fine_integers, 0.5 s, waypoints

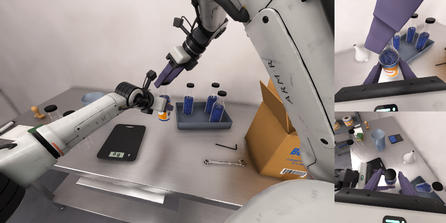R 576 -315 278, 56 27 -78, 30 -95 -11, 60. L 576 -320 159, 39 -70 -60, -87 -49 0, 58. Camera 144 -49 489, 68 -45 -58, -55 -83 0
57582,-31503,27761,-27606,-3786,-9320,5965,57629,-31970,15885,21296,-12500,10558,5751

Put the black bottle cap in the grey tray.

57429,-31551,28059,-26058,9343,-4769,5965,57596,-31958,15971,21281,-12498,10575,4754
